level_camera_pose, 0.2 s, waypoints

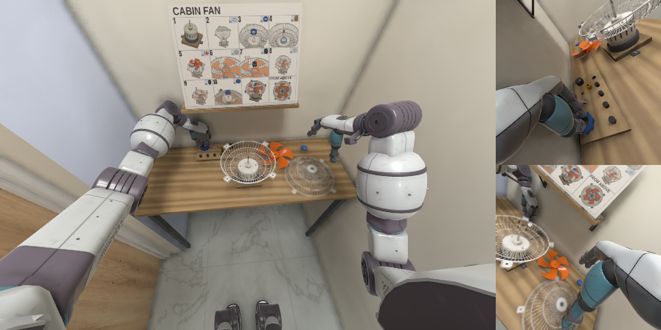R 290 454 465, 1 99 12, -37 -11 92, 119, tips 21 -14 152, 30 130 154, 6 130 155. L -261 672 707, 0 100 7, -97 1 -25, 2, tips 22 -44 153, 34 -67 155, 9 -66 155. Base. Head -5 51. Camera 731, 0 78 63, 100 0 0
R572613366501599512463489592119t500500500i500500500m500500500 L435668427500600507403501475002t500500500i500500500m500500500 B500500500 E500500

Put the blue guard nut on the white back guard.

R572614366 L435668427500600507403501476011t500504500i500491500m500490500
